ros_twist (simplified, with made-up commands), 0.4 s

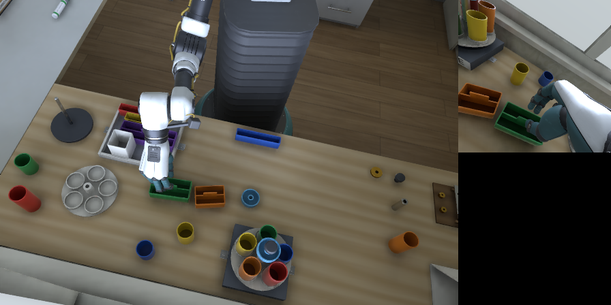R 620 -337 853, 4 17 -98, 98 -22 0, 17, tips 15 31 124, 24 63 125, 6 63 125, -10 40 66, -22 39 60. Base. Camera 999 -265 1737, -46 10 -88, 6 99 8

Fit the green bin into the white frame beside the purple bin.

twist: {linear: {x: 0.000, y: -0.008, z: -0.072}, angular: {x: -0.03, y: -0.01, z: 0.01}}
gripper: {position: 0.017}
thumb: {thumb_x: 0.000, thumb_y: 0.000, thumb_z: 0.000}
index: {index_x: 0.000, index_y: 0.000, index_z: 0.000}
middle: {middle_x: 0.000, middle_y: 0.000, middle_z: 0.000}
ring: {ring_x: 0.000, ring_y: 0.000, ring_z: 0.000}
little: {little_x: 0.000, little_y: 0.000, little_z: 0.000}
cmd_vel: {linear: {x: 0.000, y: 0.000}, angular: {z: 0.000}}
